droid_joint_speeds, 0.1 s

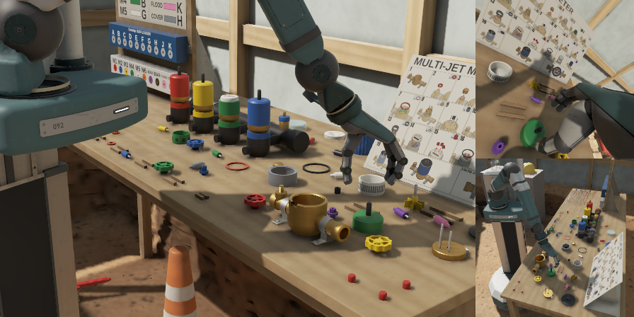R joints -43 46 104 -7 0, 483 417 101, 0 0 -100, 73 68 0, 65, tips 15 7 124, 24 87 125, 6 87 125. Torso joints 724. Base. Camera 940 -609 504, -57 76 -32, 80 60 1

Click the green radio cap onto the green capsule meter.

[0.02, 0.02, -0.03, 0.04, 0.03, 0.33, 0.000, 0.000, 0.000, 0.000, 0.000, 0.000, 0.000, 0.000, 0.000, 0.000, 0.000, 0.000, 0.00]
